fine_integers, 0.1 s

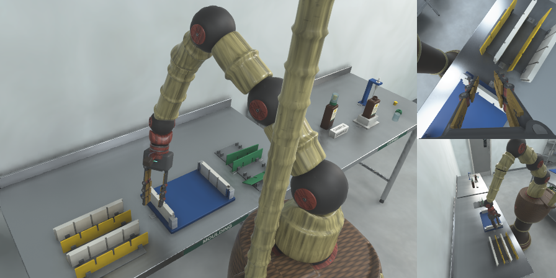R 482 255 112, -28 22 -94, 68 73 -3, 40. Base. Camera -391 543 1052, 70 -39 -59, -44 -89 6
48212,25521,11232,-10315,-25943,-1525,3974,0,0,0

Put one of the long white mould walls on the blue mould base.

46931,30333,10955,-12119,-24467,-2499,3974,21,-2,5
